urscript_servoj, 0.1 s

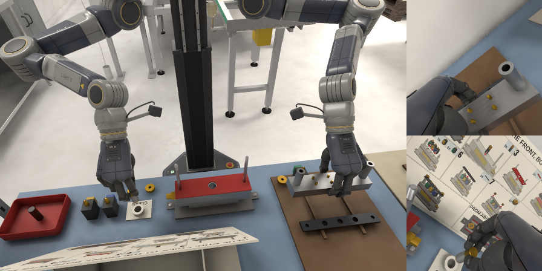R joints 54 78 -98 102 45 -62 59, 540 -205 965, 2 0 -100, 100 0 2, 7, tips 15 36 124, 25 55 125, 6 60 125, -10 40 59, -21 39 54. L joints 59 83 -104 89 56 -45 45, 576 294 942, 2 0 -100, -100 0 -2, 39, tips 15 -19 125, 23 -73 125, 8 -73 125, -11 -43 56, -22 -42 51. Torso joints 631. Base. Camera 920 -44 1483, -72 5 -69, 11 99 -4
servoj([0.9401, 1.3621, -1.7023, 1.7752, 0.7768, -1.0827, 1.0245]) # right
rq_move(236) # right
set_thumb([0.015, 0.036, 0.124]) # right
set_index([0.025, 0.055, 0.125]) # right
set_middle([0.006, 0.060, 0.125]) # right
set_ring([-0.010, 0.040, 0.059]) # right
set_little([-0.021, 0.039, 0.054]) # right
servoj([1.0344, 1.4517, -1.8195, 1.5509, 0.9796, -0.7873, 0.7915]) # left
rq_move(151) # left
set_thumb([0.015, -0.019, 0.125]) # left
set_index([0.023, -0.073, 0.125]) # left
set_middle([0.008, -0.073, 0.125]) # left
set_ring([-0.011, -0.043, 0.056]) # left
set_little([-0.022, -0.042, 0.051]) # left
set_torso([0.631])
set_base([0.000, 0.000, 0.0000])

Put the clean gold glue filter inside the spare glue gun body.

servoj([0.8810, 1.4404, -1.6092, 1.8075, 0.8695, -1.1855, 1.0436]) # right
rq_move(255) # right
set_thumb([0.018, 0.060, 0.114]) # right
set_index([0.022, 0.044, 0.121]) # right
set_middle([0.005, 0.046, 0.118]) # right
set_ring([-0.010, 0.041, 0.057]) # right
set_little([-0.021, 0.040, 0.052]) # right
servoj([1.0351, 1.4519, -1.8192, 1.5526, 0.9787, -0.7879, 0.7926]) # left
rq_move(191) # left
set_thumb([0.022, -0.068, 0.102]) # left
set_index([0.021, -0.046, 0.116]) # left
set_middle([0.005, -0.050, 0.115]) # left
set_ring([-0.011, -0.044, 0.055]) # left
set_torso([0.633])
set_base([0.000, 0.000, 0.0002])
